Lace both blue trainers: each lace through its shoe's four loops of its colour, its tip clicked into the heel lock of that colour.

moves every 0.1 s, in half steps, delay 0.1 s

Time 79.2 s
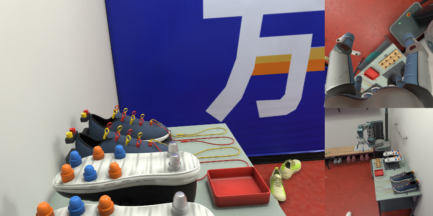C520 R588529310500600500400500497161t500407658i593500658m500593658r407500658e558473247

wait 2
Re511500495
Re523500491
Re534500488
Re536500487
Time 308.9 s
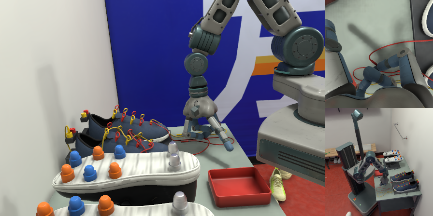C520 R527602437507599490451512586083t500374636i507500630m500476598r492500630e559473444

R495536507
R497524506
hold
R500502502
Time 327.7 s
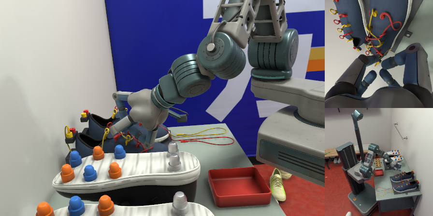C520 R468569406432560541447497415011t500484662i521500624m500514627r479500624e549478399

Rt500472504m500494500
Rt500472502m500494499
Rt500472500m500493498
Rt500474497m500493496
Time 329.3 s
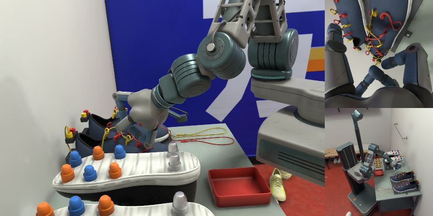C520 R468569406432560541447497415086t500380641i521500624m500485609r479500624e549478399

Rm500495494
Rm500495494
Rm500495494
Rm500497495
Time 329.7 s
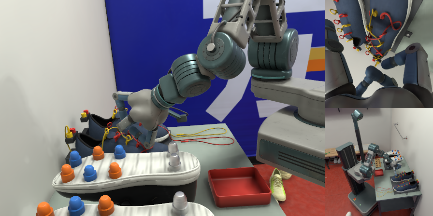C520 R468569406432560541447497415086t500374636i521500624m500479602r479500624e549478399

Rm500498497
R498502502
R494506503
R489512505498500502500
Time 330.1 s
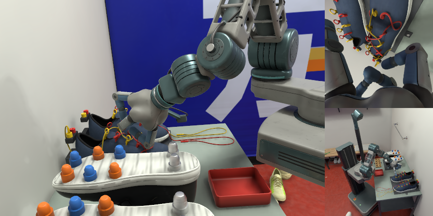C520 R468570406432560541447497416084t500374636i521500624m500477599r479500624e549479399

R485518506496502501500
R481522510496502501500
R478524511496502501500
R481524510
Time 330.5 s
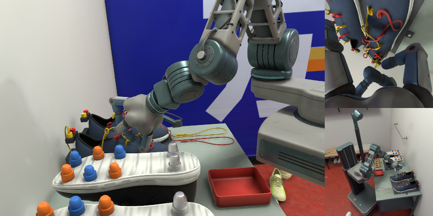C520 R464574408432561541446495416084t500374636i521500624m500476598r479500624e546481399

R483524510498500502500
R483520508498500502500
R483516510498500502500
R487514508
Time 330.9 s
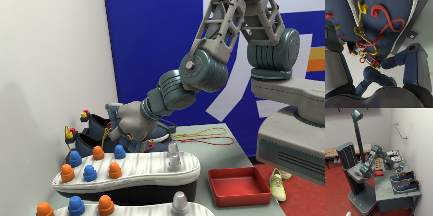C520 R460579410431561540445493417084t500374636i521500624m500476598r479500624e542484399

R489510507
R491506505
R494504501
R498502500
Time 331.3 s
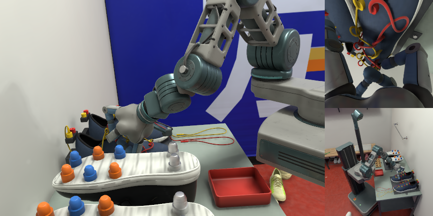C520 R458581411431561540445492417084t500374636i521500624m500476598r479500624e539486399

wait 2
Ri495500502r505500502
hold
Ri495500502r505500502
Ri495500502r505500502
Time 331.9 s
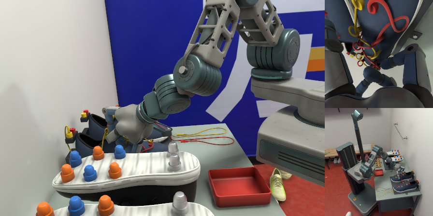C520 R457581411431561539445492417084t500374636i518500626m500476598r482500626e539486399

Ri495500502r505500502
Ri495500501r505500501
Ri494500500r506500500
Ri494500499r506500499
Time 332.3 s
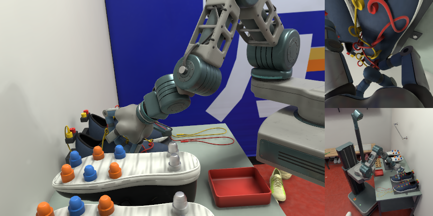C520 R457581411431561540445492417084t500374636i512500628m500476598r488500628e539486399

Ri494500498r507500498
Ri493500497r507500497
Ri493500496r507500496
Ri493500495r507500495
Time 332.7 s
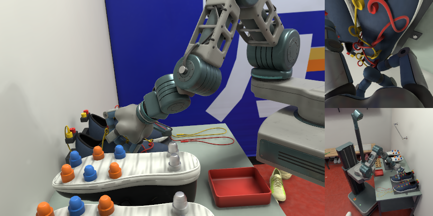C520 R457581411431561540445492417084t500374636i508500629m500476598r492500629e539486399

Rr507500494
Ri493500494
hold
R498500498
R495498491
R492494485
